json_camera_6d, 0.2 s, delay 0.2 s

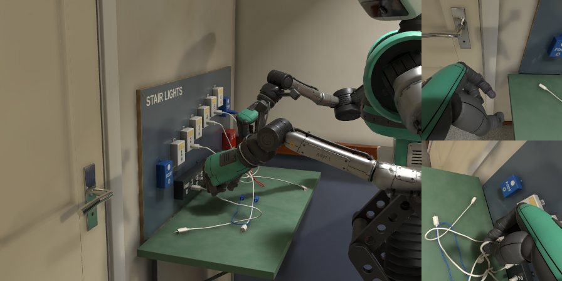R 121 16 1520, -3 96 27, -87 10 -48, 0, tips 14 44 124, 19 52 126, 6 45 63, -10 43 56, -22 42 51. L 24 103 1132, 1 65 76, 100 1 -2, 14, tips 15 -26 124, 15 -67 126, 7 -43 74, -10 -40 66, -21 -39 60. Base. Camera 1389, 1 -97 -23
{"right": {"position": [0.121, 0.016, 1.520], "rotation": [0.486, 0.256, -0.835, -0.873, 0.105, -0.476], "gripper": 0.000, "thumb": [0.014, 0.044, 0.124], "index": [0.019, 0.052, 0.126], "middle": [0.006, 0.045, 0.063], "ring": [-0.010, 0.043, 0.056], "little": [-0.022, 0.042, 0.051]}, "left": {"position": [0.024, 0.103, 1.132], "rotation": [0.020, -0.759, 0.650, 1.000, 0.007, -0.023], "gripper": 0.014, "thumb": [0.015, -0.026, 0.124], "index": [0.015, -0.067, 0.126], "middle": [0.007, -0.043, 0.074], "ring": [-0.010, -0.040, 0.066], "little": [-0.021, -0.039, 0.060]}, "base": [0.000, 0.000, 0.000]}

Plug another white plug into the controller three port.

{"right": {"position": [0.124, 0.000, 1.513], "rotation": [0.512, 0.251, -0.822, -0.858, 0.114, -0.500], "gripper": 0.000, "thumb": [0.017, 0.058, 0.118], "index": [0.020, 0.038, 0.119], "middle": [0.006, 0.045, 0.063], "ring": [-0.010, 0.043, 0.056], "little": [-0.021, 0.042, 0.051]}, "left": {"position": [0.024, 0.103, 1.132], "rotation": [0.020, -0.759, 0.650, 1.000, 0.007, -0.023], "gripper": 0.014, "thumb": [0.015, -0.026, 0.124], "index": [0.015, -0.067, 0.126], "middle": [0.006, -0.044, 0.074], "ring": [-0.010, -0.040, 0.066], "little": [-0.021, -0.039, 0.059]}, "base": [0.000, 0.000, 0.000]}
